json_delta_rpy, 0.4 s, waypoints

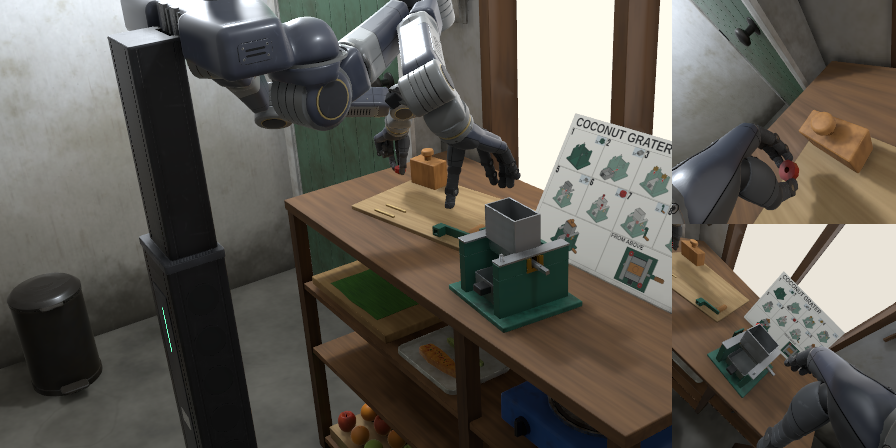R 304 -332 308, -1 0 -100, 98 21 0, 96, tips 15 -12 123, 21 106 124, 4 106 125, -13 107 122, -28 104 102. L 567 346 82, 1 1 -100, -24 -97 -1, 21, tips 15 -28 124, 24 -65 125, 6 -64 125, -10 -41 57, -22 -42 52. Base. Camera -471 -1397 870, 40 82 -42, 87 -47 -10

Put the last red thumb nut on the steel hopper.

{"right": {"position": {"x": -0.5, "y": 0.3, "z": 0.4}, "rotation": {"roll": 0.0, "pitch": -0.1, "yaw": 0.0}}, "left": {"position": {"x": -82.9, "y": -50.6, "z": 19.5}, "rotation": {"roll": 0.2, "pitch": 0.6, "yaw": -24.5}, "grip": 0.07, "thumb": {"thumb_x": 1.0, "thumb_y": -13.9, "thumb_z": -4.0}, "index": {"index_x": -1.2, "index_y": 6.9, "index_z": -2.0}, "middle": {"middle_x": -0.2, "middle_y": 6.9, "middle_z": -2.8}, "ring": {"ring_x": -0.4, "ring_y": -1.3, "ring_z": -0.8}, "little": {"little_x": 0.4, "little_y": 0.0, "little_z": 0.0}}, "base": {"forward": -0.1, "left": 0.0, "turn_left": 0.0}}
